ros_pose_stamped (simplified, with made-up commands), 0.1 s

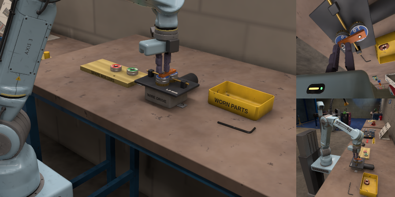R 474 -190 110, 1 0 -100, 96 -29 1, 15. Camera -307 -804 478, 68 59 -43, 66 -75 2
pose: {position: {x: 0.4741, y: -0.1898, z: 0.1096}, orientation: {x: 0.802, y: 0.597, z: 0.004, w: 0.005}}
gripper: {position: 0.0146}

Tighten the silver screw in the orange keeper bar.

pose: {position: {x: 0.4745, y: -0.1873, z: 0.1090}, orientation: {x: 0.649, y: 0.761, z: 0.001, w: 0.002}}
